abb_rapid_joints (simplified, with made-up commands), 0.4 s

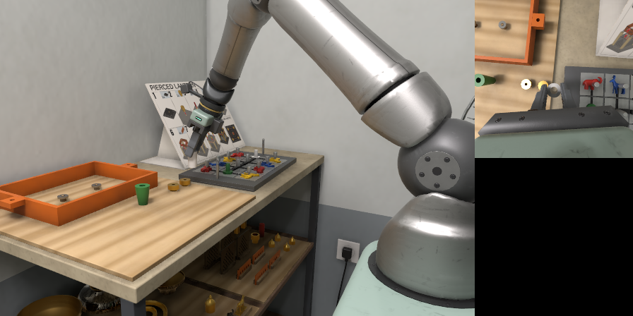R joints 10 43 -32 85 53 49 106, 638 -278 98, 40 8 -91, 18 -98 -1, 26. Torso joints 477. Base. Camera 52 559 328, 46 -86 -24, -88 -47 1
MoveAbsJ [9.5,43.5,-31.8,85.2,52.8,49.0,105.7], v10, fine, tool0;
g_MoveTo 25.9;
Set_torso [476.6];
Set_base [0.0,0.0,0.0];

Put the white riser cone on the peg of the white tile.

MoveAbsJ [17.2,49.8,-36.6,74.9,54.2,51.9,116.0], v400, fine, tool0;
g_MoveTo 0.0;
Set_base [-0.1,0.0,0.0];
